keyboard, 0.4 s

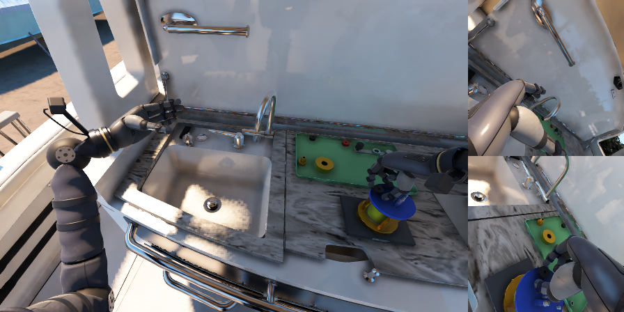R 354 422 299, 1 100 -1, -38 1 92, 15, tips 15 26 124, 15 68 126, 6 43 74, -10 40 66, -22 40 58. L -145 286 410, 100 -7 2, 1 -7 -100, 96, tips 15 12 123, 21 -106 124, 4 -106 125, -13 -107 122, -28 -104 102. Base. Camera 542, 0 72 70, 100 0 0

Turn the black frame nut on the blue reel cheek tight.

R> a1 w1 q33 x4 thumb 0 3 0 index 1 -4 0 little 0 -1 1
